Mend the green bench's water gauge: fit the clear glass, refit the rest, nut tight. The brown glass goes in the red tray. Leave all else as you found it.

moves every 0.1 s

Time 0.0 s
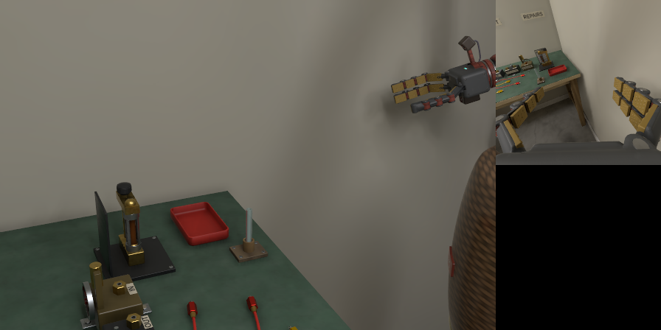C524 R583610580405532492495510599132e642489551

R501498499500500500460
R496498496500499499460
R488497492499498497460
R476495486499496494500
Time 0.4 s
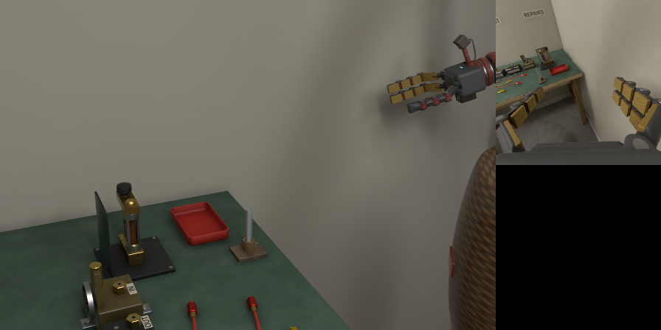C524 R579610578407534490494512599132e640488551

R465494481498493491500
R457494476497492489460
R454494474498492488460
R454493474499492488460
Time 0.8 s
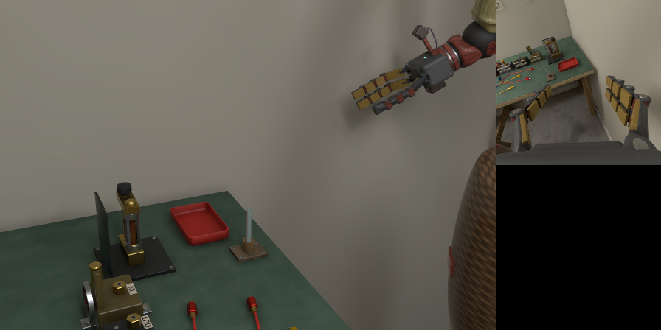C524 R560608568415549478484517597104e625479543

R455493474499492487460
R455494474499493486460
R454495475500493486460
R454495475500493486461
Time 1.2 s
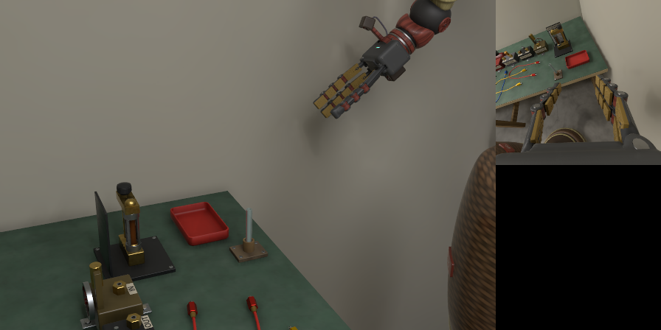C524 R539606557430565469478522595067e609471532

R454496475501494486500
R454496475502495486500
R454497475503495486500
R454497475504495487500
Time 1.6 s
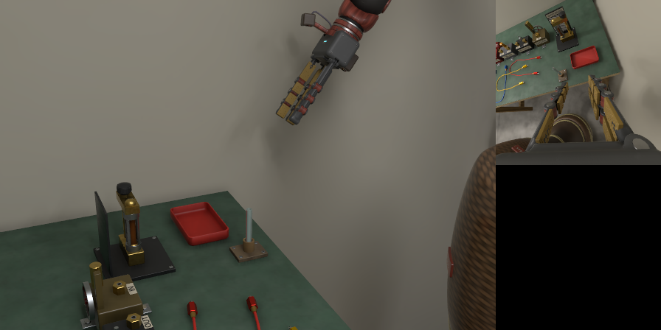C524 R519606547449579466475524594042e595467522

R455498475504496487500
R455499475505497487500
R454500475506497488500
R454500476506497488500
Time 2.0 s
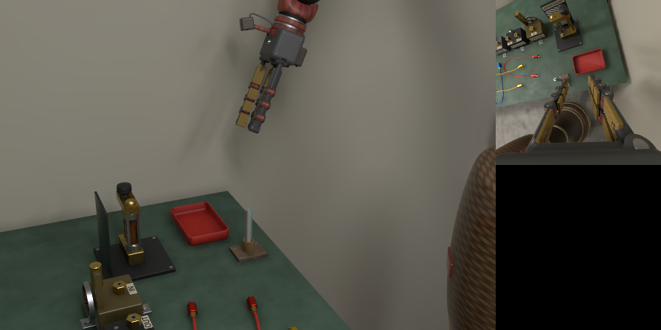C524 R498606537467590471475521594042e581467514

R454500476507498489500
R454501476507498490500
R454502475507498491500
R454503476508499491500
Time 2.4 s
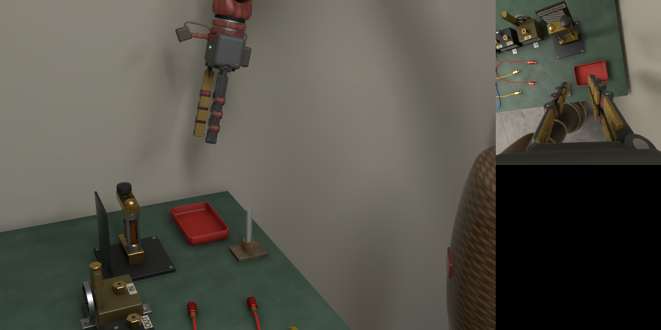C524 R477608526484597480474515595042e565473507

R454503476508499492500
R454503476508499493500
R454503477508499494500
R455503477508500495500
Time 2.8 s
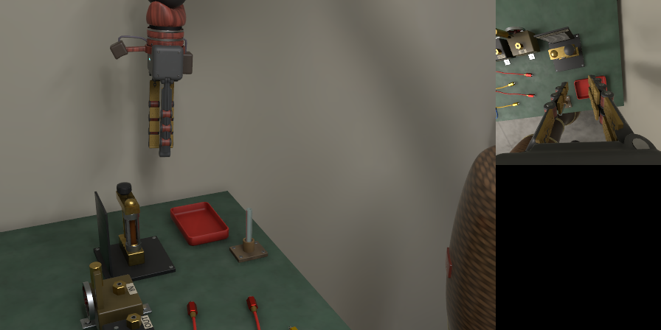C524 R456609516495600492474507596042e549483499

R456503478507500496500
R464503482506499497500
R475502487504499498500
R487499493502500500500
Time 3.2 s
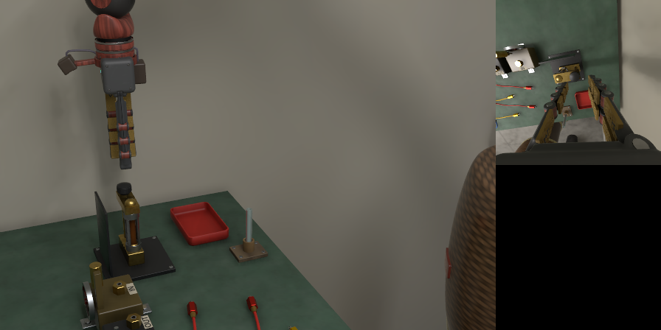C524 R442611508501600500473500596042e537496492

hold
R502497501500500501500
R502498501
hold
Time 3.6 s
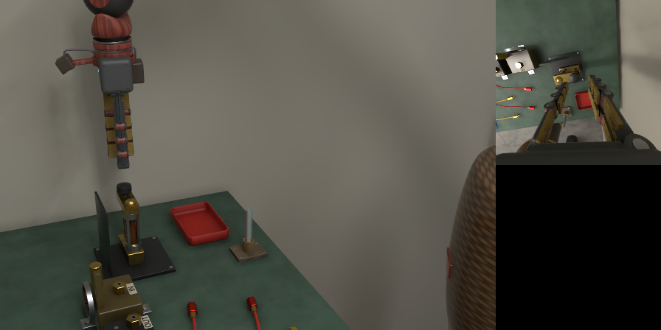C524 R442611508500600500474500596042e537497491

R501505499
R502512497
R503518496
R503521496500500500460
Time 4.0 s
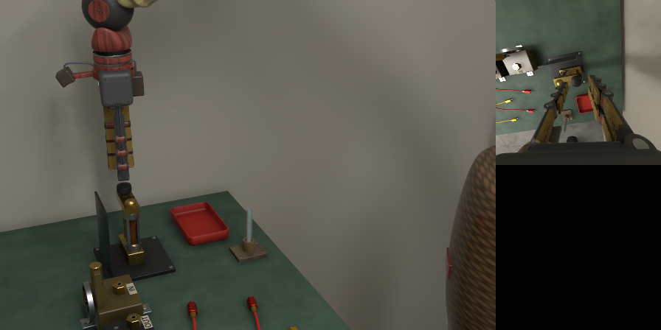C524 R442617507500600500474500596042e535499491

R503519498500500500460
R502514500500500500460
R501507501
hold
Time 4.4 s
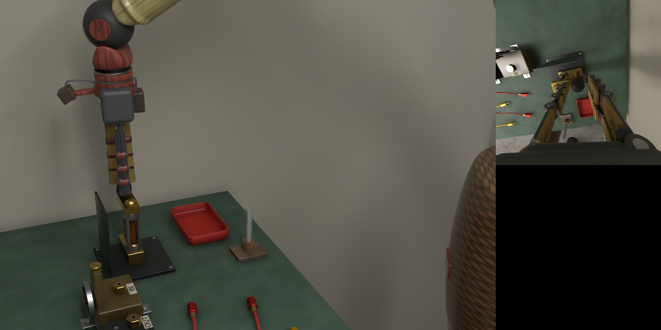C524 R442623506501600500474500596041e533502491

R502498501500500501460
hold
hold
hold
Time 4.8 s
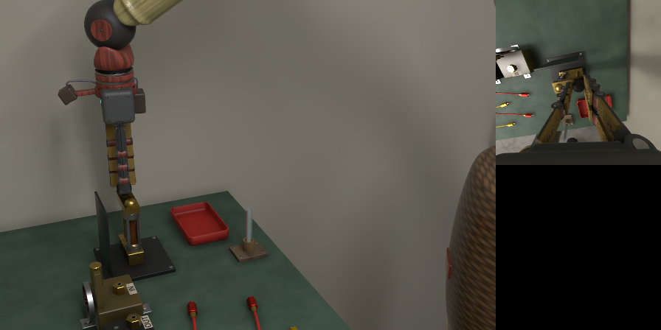C524 R442623506500600500474500596024e534502491

R501498502500500500500
hold
hold
R501497502500485500500
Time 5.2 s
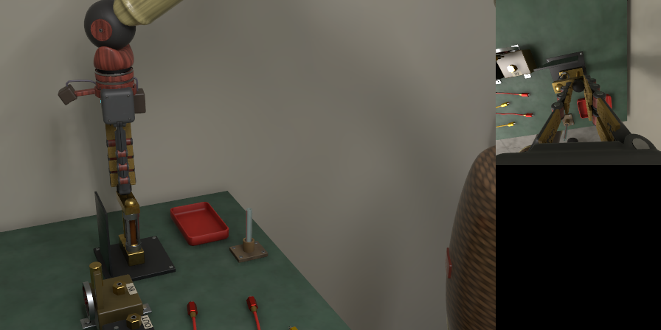C524 R442623506500600500472500596023e534502491

R501497502500468500500
R501497502500457500500
R501497503500451500500
R501497503499447500500
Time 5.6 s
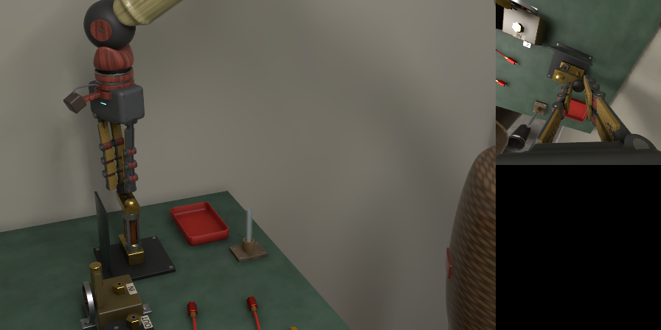C524 R442623506500600500419500559023e534502491

R501497503499446500500
R500497502500447500500
R500497502500447501500
R500497502500447501500
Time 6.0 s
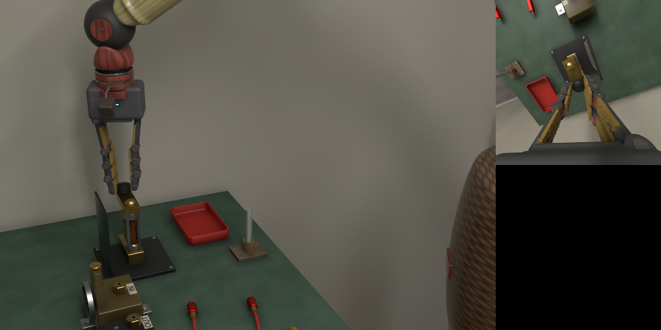C524 R442623506500600500401500484023e534502491

R500497502500447500500
R500497502500447501500
R500497502499447501500
R500497502499447500500
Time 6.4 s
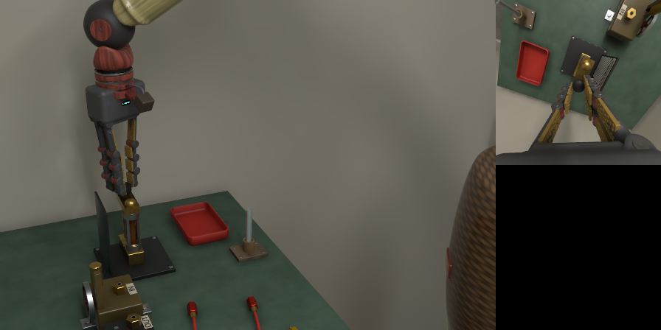C524 R442623506501600500441501419023e534502491

R500497502499447501500
R501497502499446501500
R501497502499446501500
R501497502499447500500
